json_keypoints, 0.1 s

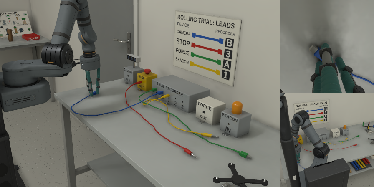R 433 98 19, 5 1 -100, 20 -98 0, 33. Base. Camera -224 -1256 604, 54 76 -37, 82 -58 0
{"arm": {"points": [427.5, 96.5, 138.5, 428.1, 124.0, 18.8, 438.4, 72.5, 18.5]}, "base": [0.0, 0.0, 0.000]}

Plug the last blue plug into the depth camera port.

{"arm": {"points": [427.3, 96.3, 135.5, 428.1, 123.8, 15.8, 438.4, 72.6, 15.5]}, "base": [0.0, -0.1, 0.000]}
